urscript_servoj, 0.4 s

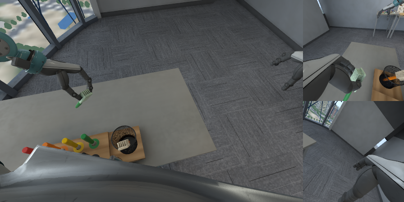R joints 67 73 -68 95 69 -41 17, 560 -411 218, 14 2 -99, 98 17 14, 96, tips 15 -9 124, 21 103 125, 4 102 125. L joints -3 81 1 123 100 -61 17, 340 289 226, -41 -36 -84, -89 38 26, 23, tips 15 -29 124, 21 -67 125, 4 -67 125. Torso joints 326. Base. Head 10 60. Camera 128 12 615, 50 9 -86, 18 -98 0
servoj([1.1650, 1.2679, -1.1817, 1.6555, 1.2037, -0.7130, 0.2973]) # right
rq_move(0) # right
set_thumb([0.015, -0.009, 0.124]) # right
set_index([0.021, 0.103, 0.125]) # right
set_middle([0.004, 0.102, 0.125]) # right
servoj([-0.0524, 1.4155, 0.0236, 2.1520, 1.7470, -1.0670, 0.2932]) # left
rq_move(193) # left
set_thumb([0.015, -0.029, 0.124]) # left
set_index([0.021, -0.067, 0.125]) # left
set_middle([0.004, -0.067, 0.125]) # left
set_torso([0.326])
set_base([0.000, 0.000, 0.0000])
set_head([0.1783, 1.0396])

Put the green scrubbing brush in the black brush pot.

servoj([1.1648, 1.2678, -1.1818, 1.6546, 1.2042, -0.7125, 0.2966]) # right
set_index([0.021, 0.103, 0.126]) # right
set_middle([0.004, 0.103, 0.125]) # right
servoj([0.1197, 1.2850, -0.0762, 2.1866, 1.9679, -1.1710, 0.2285]) # left
rq_move(232) # left
set_thumb([0.016, -0.042, 0.120]) # left
set_index([0.020, -0.059, 0.123]) # left
set_middle([0.004, -0.063, 0.124]) # left
set_base([0.000, 0.000, -0.0005])
